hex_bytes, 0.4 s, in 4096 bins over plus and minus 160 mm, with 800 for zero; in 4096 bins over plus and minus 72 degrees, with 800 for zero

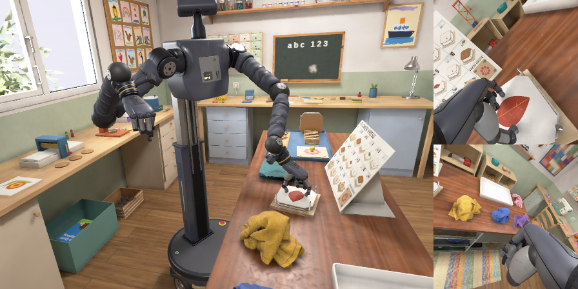R -227 259 815, 1 100 0, 69 -1 -73, 0, tips 21 44 80, 17 48 125, 6 43 74, -10 40 66, -22 39 60. L 304 584 994, 1 100 1, -88 0 47, 42, tips 15 -8 119, 15 -86 120, 6 -43 74, -10 -40 66, -21 -39 60. Base. Camera 629, -2 34 94, 100 5 0

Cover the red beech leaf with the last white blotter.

7FC7FD801800800800FFF8008008008008008008008008008008008008008008007FF80C791800800800905800800800800800800800800800800800800800800800800800800
